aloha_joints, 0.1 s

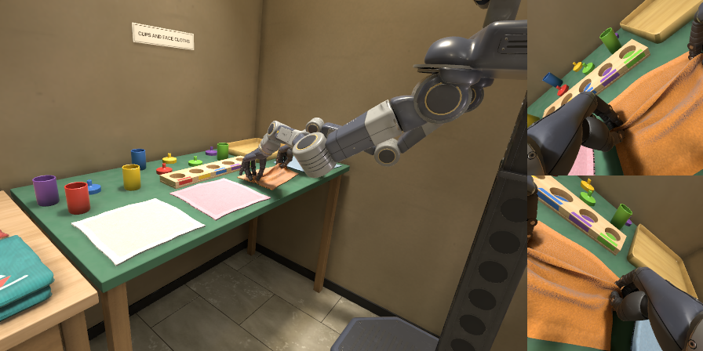R joints -4 44 -15 55 2 -61 19, 676 -91 20, 1 4 -100, 100 1 1, 0, tips 21 59 114, 21 80 129, 4 56 126, -13 73 122, -28 75 109. L joints 18 58 -68 56 31 -55 40, 677 107 22, 1 -5 -100, -100 0 -1, 5, tips 16 -35 125, 21 -54 126, 4 -54 125, -12 -48 122, -28 -90 109. Torso joints 576. Base. Camera -43 961 417, 59 -74 -33, -77 -64 7
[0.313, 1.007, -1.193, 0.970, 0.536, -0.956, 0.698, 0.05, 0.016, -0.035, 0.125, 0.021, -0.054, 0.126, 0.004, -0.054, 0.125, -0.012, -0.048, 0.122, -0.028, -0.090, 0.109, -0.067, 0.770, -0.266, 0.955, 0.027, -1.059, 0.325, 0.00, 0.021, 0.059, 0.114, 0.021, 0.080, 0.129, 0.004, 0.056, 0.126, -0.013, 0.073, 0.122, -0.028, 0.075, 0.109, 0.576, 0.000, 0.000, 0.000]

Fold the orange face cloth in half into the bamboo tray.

[0.318, 1.018, -1.185, 0.989, 0.542, -0.981, 0.695, 0.00, 0.015, -0.037, 0.124, 0.021, -0.051, 0.125, 0.004, -0.053, 0.125, -0.013, -0.049, 0.121, -0.028, -0.090, 0.109, -0.065, 0.778, -0.264, 0.977, 0.029, -1.090, 0.323, 0.00, 0.019, 0.069, 0.108, 0.021, 0.077, 0.128, 0.005, 0.043, 0.119, -0.013, 0.072, 0.122, -0.028, 0.074, 0.109, 0.576, 0.000, 0.000, 0.000]
